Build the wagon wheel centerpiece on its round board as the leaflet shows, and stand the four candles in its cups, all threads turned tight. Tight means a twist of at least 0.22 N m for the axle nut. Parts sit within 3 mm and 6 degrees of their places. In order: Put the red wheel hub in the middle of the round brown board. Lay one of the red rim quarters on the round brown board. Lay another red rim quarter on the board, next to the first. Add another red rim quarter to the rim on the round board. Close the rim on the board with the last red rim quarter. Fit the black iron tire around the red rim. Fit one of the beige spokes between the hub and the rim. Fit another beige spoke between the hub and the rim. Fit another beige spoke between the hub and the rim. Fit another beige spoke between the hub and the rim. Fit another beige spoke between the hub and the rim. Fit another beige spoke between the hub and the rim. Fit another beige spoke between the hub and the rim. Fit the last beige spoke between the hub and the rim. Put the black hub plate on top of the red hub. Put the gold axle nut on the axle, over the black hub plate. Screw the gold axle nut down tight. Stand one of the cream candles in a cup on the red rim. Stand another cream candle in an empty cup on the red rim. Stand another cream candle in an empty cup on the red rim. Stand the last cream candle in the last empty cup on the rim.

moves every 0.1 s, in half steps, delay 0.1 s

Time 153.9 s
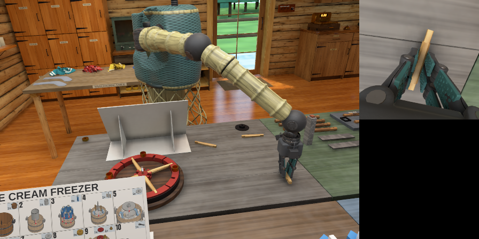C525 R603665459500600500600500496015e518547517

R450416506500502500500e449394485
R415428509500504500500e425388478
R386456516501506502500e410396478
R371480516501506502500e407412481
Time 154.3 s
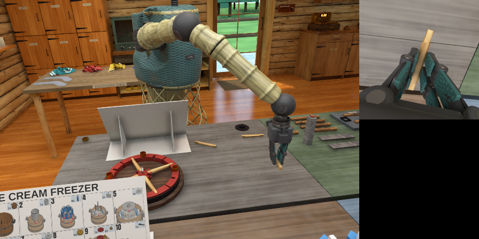C525 R592649460501600498600499494015e507526513

R364496517501508502500e408426485
R362502518501508502500e409434490
R362500518500508503500e414440493
R362502518500508503500e414444498
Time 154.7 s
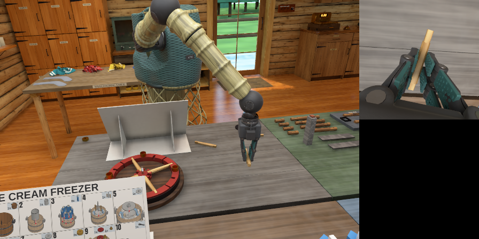C525 R560646464501600498599499488015e487509510

R365502518498506501500e417448501
R362502518498506501500
R364502517501508502500
R362502518501508502500e417460508
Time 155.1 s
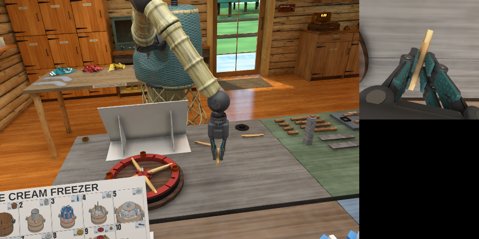C525 R530646468500600496599499483015e469497510

R364502517500506503500e419462511
R365502518500506503500e422464515
R365502518498508501500e423466516
R367502517498508501500e424470518
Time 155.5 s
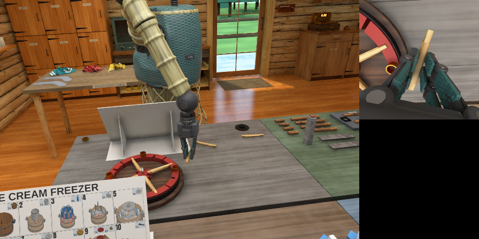C525 R500647472500600495598499478015e451489512

R367502517500506503500e425474519
R370502518500506503500e424478521
R381506517e428484520
R411518513e453498510
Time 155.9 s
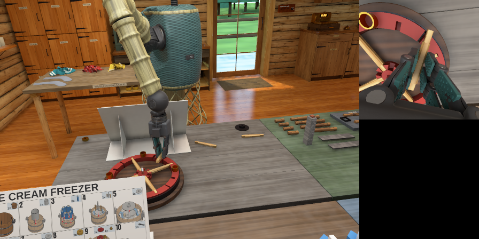C525 R475647475499600495597499474015e434484516

R441530508500502503500e479510498
R474526502e498510494
R493516500e506504495
R500508500e504500499
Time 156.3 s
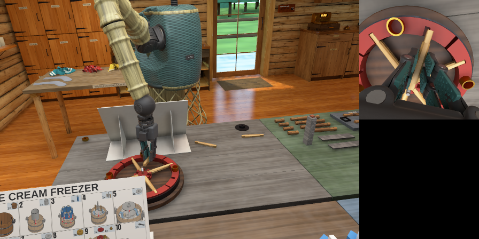C525 R460651477499600494596500472015e427485516

R501502502e501498502
Re497496502
hold
hold
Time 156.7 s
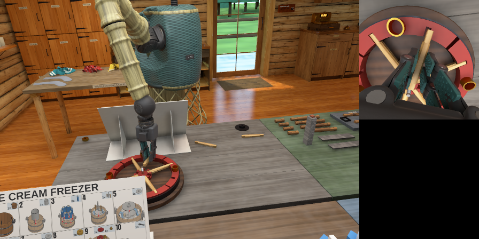C525 R460652477498600494596500472015e428486516

R500504500
R500506500500498500500
R500510500
R500512500
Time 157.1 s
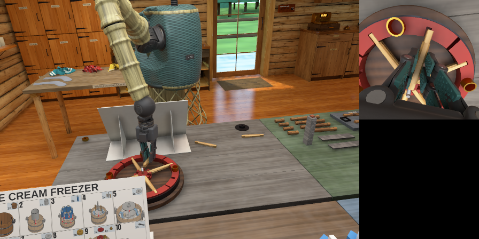C525 R460653477498600494596500473015e427486516

R501512502
R501510502
R500512503
R500512503
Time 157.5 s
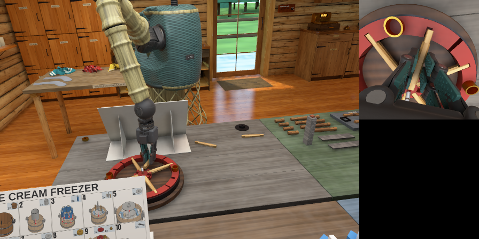C525 R460655477498600494596500473015e429488514

R501510502
R502506503
R502508503
R501510502
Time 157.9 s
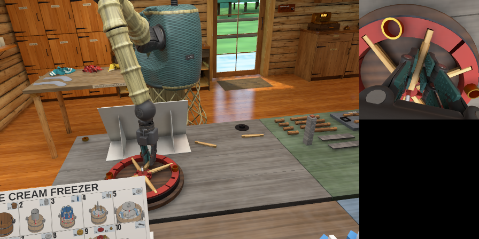C525 R460657477498600494596500473015e431489514

R500510500502500499500
R500510500503500498500
R499510498505500496500
R500510500506500498500
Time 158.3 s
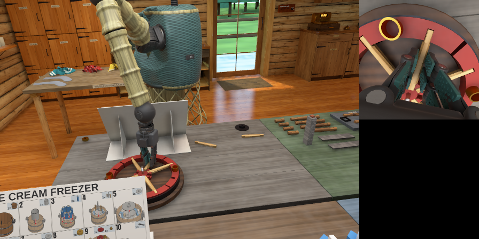C525 R460659477499600496596499473015e429491513

R500506500
hold
R503502500
hold
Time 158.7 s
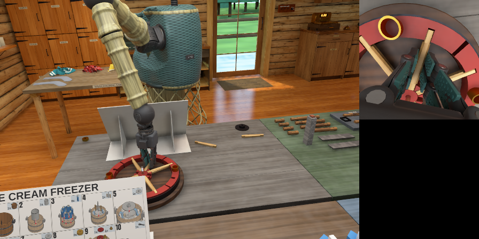C525 R460660477500600498596500473015e424494512

hold
hold
R500500500500500500515
hold
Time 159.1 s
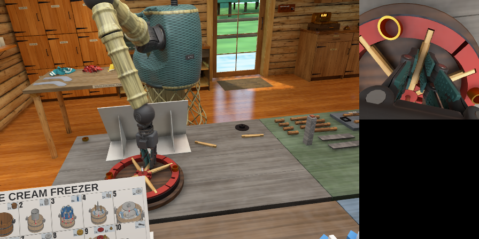C525 R460660477500600498596500473015e424494512

R501500502
R503496500
R506478501
R514462502
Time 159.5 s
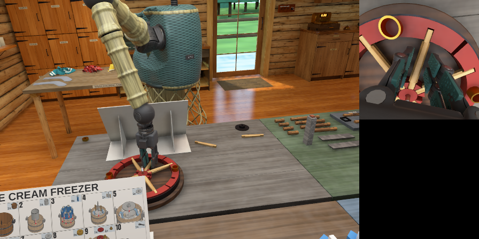C525 R460659477500600498596500473030e424493512

R536464506500496500500e505474514
R565476508500490500500e527484503
R596490510500480500500e554496493
R619500511500468500500e569506487
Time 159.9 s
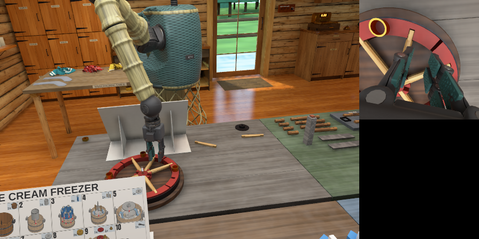C525 R471652478500600498598499479030e426489514

R628502514501456502500e570514484
R631500514500448500500e565518485
R633502513500446500500e563522484
R632504516500448500500e561526486
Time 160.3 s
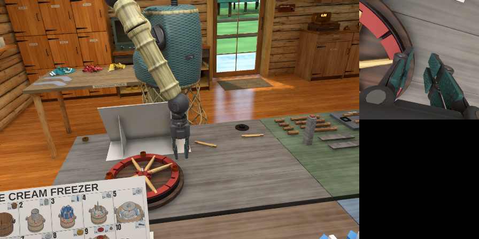C525 R495652480500600498600500508030e442491511

R630504520500448497500
R629504528500446497500
R625506540500446500500e574524496
R622508553500446500500e576524499
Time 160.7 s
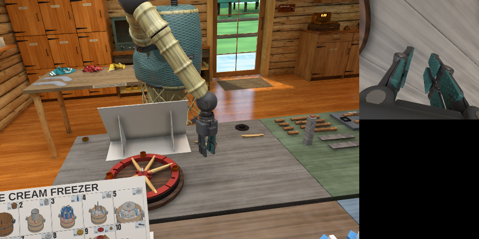C525 R524652484500600499588500547030e458498508

R616512564500446497500e580520504
R607514576500446497500e580518509
R596516586500448500500e577518511
R591518595500448500500e581516516
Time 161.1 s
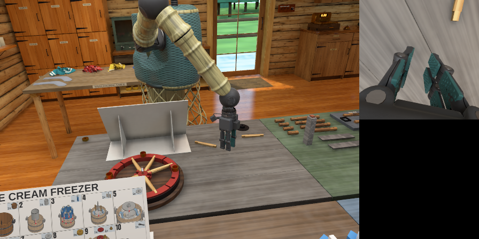C525 R552655500500600499558501581030e476503509

R587520597500446500500e581516520
R584520600500446500500e581518523
R584518600502450499500e580520526
R583520601502454499500e580520529
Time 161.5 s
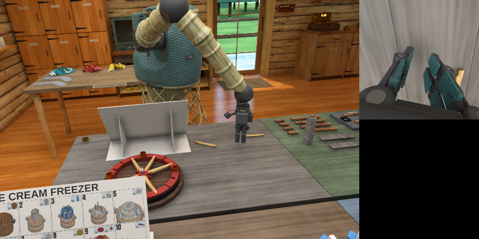C525 R572659522499600499521501598030e495508513

R577518593499466498500e574520531
R570518583499480498500
R552514561502490499500
R534512540
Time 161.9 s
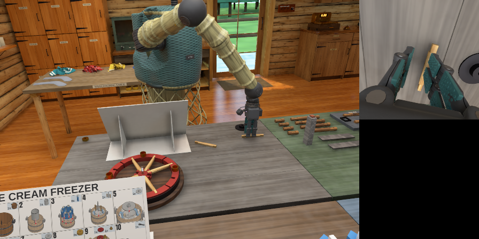C525 R587662540500600499499501600030e513513520

R516508518
hold
hold
hold
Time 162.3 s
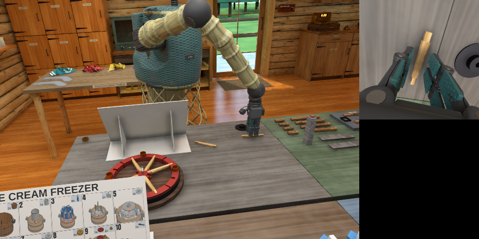C525 R591663545500600499498501600030e518514523

R501506502
R504510502
R503512500
R503512500
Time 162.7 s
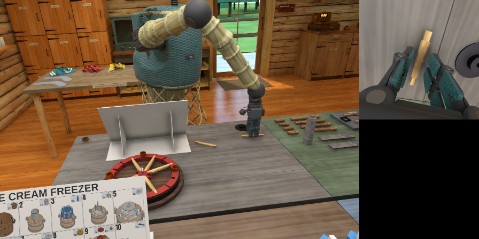C525 R592664545500600500498500600030e518515523

R501512502
R501512502
R501512502
R500512500
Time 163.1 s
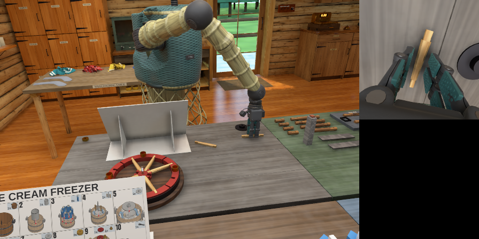C525 R592667545500600500498500600030e520516523

R500512500
R501510502e502508499
R501506502e498504497
R500504500
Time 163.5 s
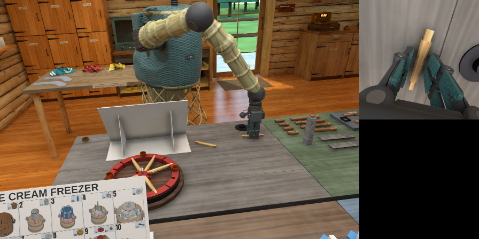C525 R592669546500600500498500600030e520518523

hold
R500502500
R500502500500500500480
hold
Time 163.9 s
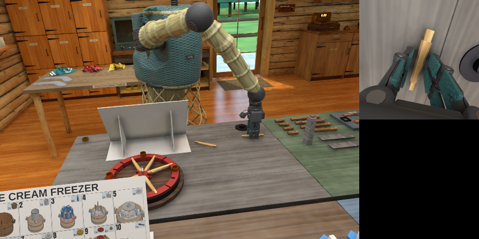C525 R592669545500600500498500600030e520518523

R500500500
hold
R500498500
R500498500500500500495
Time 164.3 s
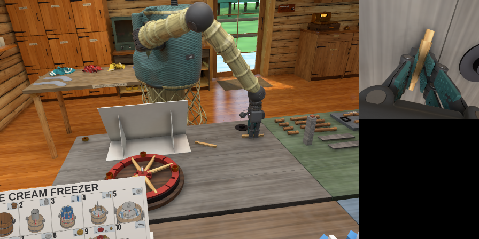C525 R592668545500600500498500600015e520518523

R500496500500500500504
R497482500
R492462496
R474448482e456456487
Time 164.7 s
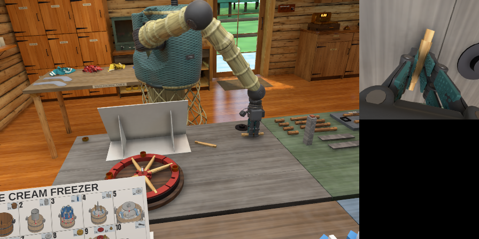C525 R592665545500600500498501600015e519516523

R454448464500502500500e432456475
R430464444501504502500e421462469
R410482427501506502500e411470466
R402492423501508502500e404478463
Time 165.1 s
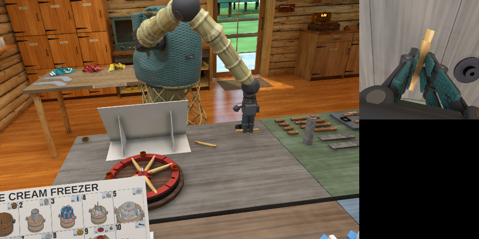C525 R579655535500600499500501600015e507507519

R399494422500508503500e401480465
R398494421500508503500e403482471
R400492419500508503500e401484475
R399492422500508503500e398488478
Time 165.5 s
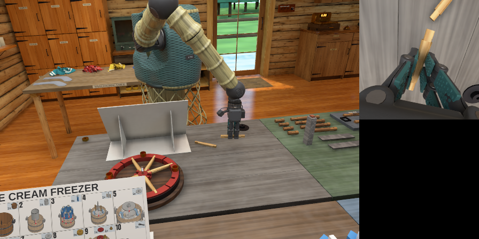C525 R560654520499600500505500600015e485503511

R398494421500510503500e398490482
R401494421500510503500e399492487
R401494421500508503500e399496489
R401492421500508503500e399500494
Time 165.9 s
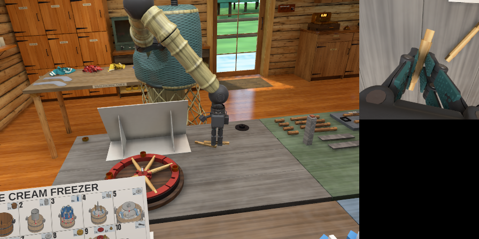C525 R534651500498600500513500599015e462502507

R400492419500508503500e403500499
R401494421500508503500e405502502
R401492421500508503500e407504505
R403492420500508503500e410506508
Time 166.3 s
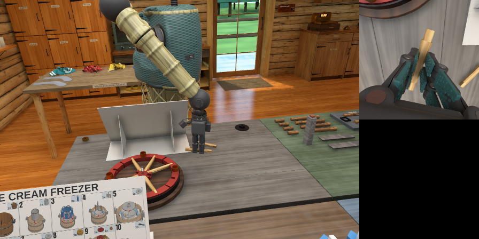C525 R515650485497600500518500598015e440503506

R400492419500508503500e413510509
R400492419498508501500e417512511
R401494421498508501500e425514512
R408502428500506503500e437518511
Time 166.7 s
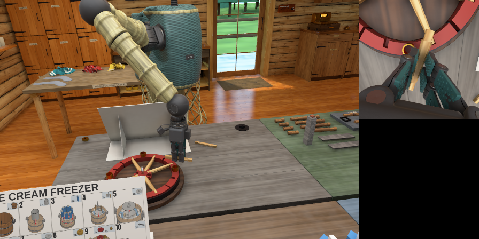C525 R490647465496600501525500597015e420506508

R420508437500504503500e451520508
R447524457e476522500
R471538477e495522494
R490532490e505514494
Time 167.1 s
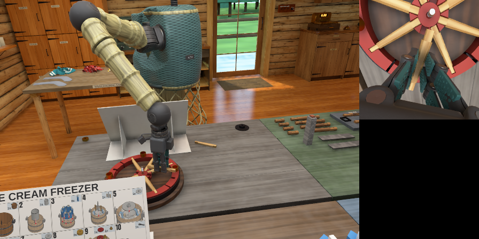C525 R474651453495600501528500596015e409512509

R499518498e503504498
hold
hold
hold
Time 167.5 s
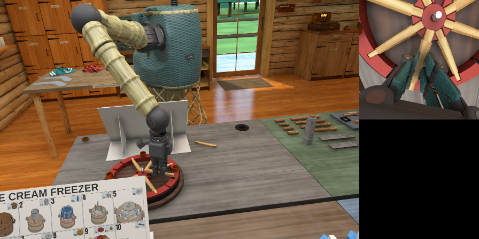C525 R473654452495600501527501596015e410514508

hold
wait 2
R503500500
hold
hold
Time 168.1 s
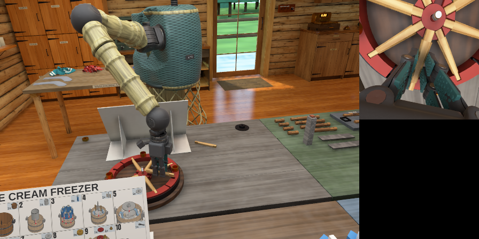C525 R474654452495600501527501596015e410514508

hold
R501502502
R502504503
R501506502
R500508503
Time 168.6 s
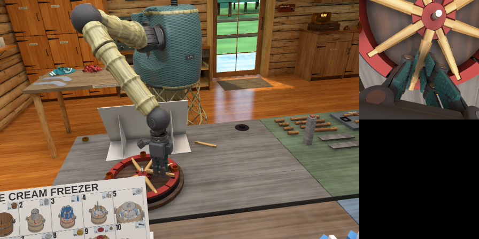C525 R474654452495600501527501596015e411514508

R500508503
R501508502
R502508499
R503508500
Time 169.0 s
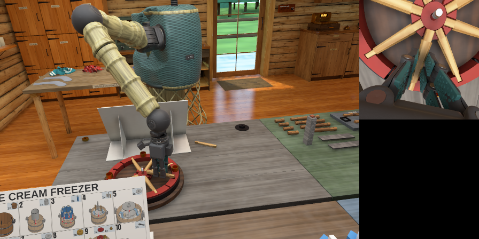C525 R474656452495600501527501596015e411515507

R503508500
R501508502
R501510502
R501510502498500497500
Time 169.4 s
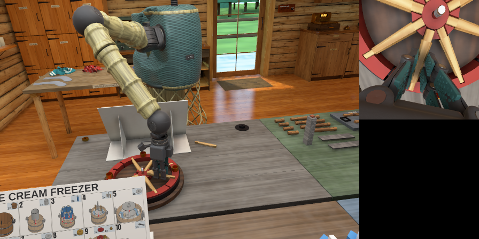C525 R474657452495600501527501596015e412516507

R500510500498500494500
R498510501498500494500
R498508501499500496500
hold
